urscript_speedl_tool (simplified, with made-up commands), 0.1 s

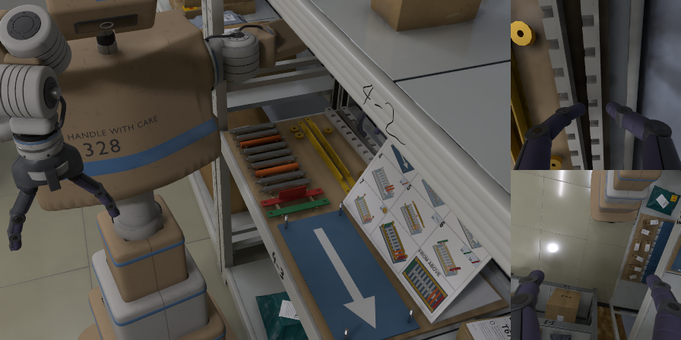R -286 593 585, 0 100 0, 88 0 47, 126, tips 0 -74 146, 0 74 147. L 359 986 1378, 0 100 0, 95 1 31, 25, tips 0 21 146, 0 -21 146. Base. Camera 1046, 0 64 77, 100 0 0

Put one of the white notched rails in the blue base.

right: speedl(in_tool([0.000, 0.000, 0.000, 0.00, 0.00, 0.00]), a=5)
right: rq_move(0)
right: set_thumb([0.000, 0.000, 0.000])
right: set_index([0.000, 0.000, 0.000])
left: speedl(in_tool([0.001, 0.011, 0.061, -0.04, 0.03, -0.01]), a=5)
left: rq_move(204)
left: set_thumb([0.000, 0.000, 0.000])
left: set_index([0.000, 0.000, 0.000])
set_base([0.000, 0.000, 0.00])
